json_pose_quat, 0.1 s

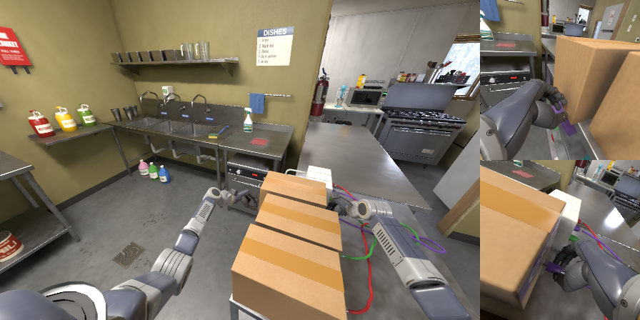R 738 -181 66, 9 32 -94, 99 -11 6, 12, tips 14 34 123, 25 61 125, 6 59 125, -10 43 56, -22 42 51. L 701 153 41, 6 -71 -70, -98 9 -18, 11, tips 15 -35 124, 26 -63 127, 6 -59 125, -10 -40 66, -22 -39 59. Base. Camera 120 30 638, 82 29 -49, 33 -94 0
{"right": {"position": [0.738, -0.181, 0.066], "rotation": [0.089, -0.732, -0.661, -0.141], "gripper": 0.012, "thumb": [0.014, 0.034, 0.123], "index": [0.025, 0.061, 0.125], "middle": [0.006, 0.059, 0.125], "ring": [-0.010, 0.043, 0.056], "little": [-0.022, 0.042, 0.051]}, "left": {"position": [0.701, 0.153, 0.041], "rotation": [0.226, 0.597, -0.702, 0.317], "gripper": 0.011, "thumb": [0.015, -0.035, 0.124], "index": [0.026, -0.063, 0.127], "middle": [0.006, -0.059, 0.125], "ring": [-0.010, -0.040, 0.066], "little": [-0.022, -0.039, 0.059]}, "base": [0.000, 0.000, 0.000]}

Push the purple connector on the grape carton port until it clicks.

{"right": {"position": [0.737, -0.176, 0.065], "rotation": [0.091, -0.728, -0.665, -0.141], "gripper": 0.000, "thumb": [0.022, 0.077, 0.096], "index": [0.019, 0.036, 0.113], "middle": [0.005, 0.038, 0.112]}, "left": {"position": [0.702, 0.149, 0.041], "rotation": [0.227, 0.595, -0.703, 0.317], "gripper": 0.017, "thumb": [0.015, -0.036, 0.124], "index": [0.028, -0.075, 0.129], "ring": [-0.010, -0.040, 0.065], "little": [-0.021, -0.039, 0.059]}}
